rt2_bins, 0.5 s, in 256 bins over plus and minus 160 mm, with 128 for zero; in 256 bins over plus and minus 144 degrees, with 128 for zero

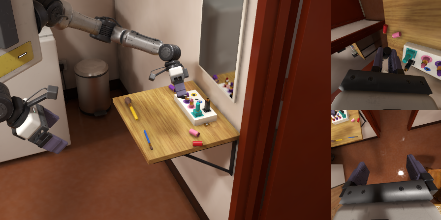R 505 -226 1319, 38 56 -74, 80 -59 -4, 94. L 460 506 1010, 55 -37 -75, -40 67 -62, 17. Base. Camera 1188 -824 2016, -42 69 -58, 85 52 1

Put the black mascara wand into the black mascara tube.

0 128 128 128 128 128 128 0 147 178 156 104 144 157 218 128 128 128
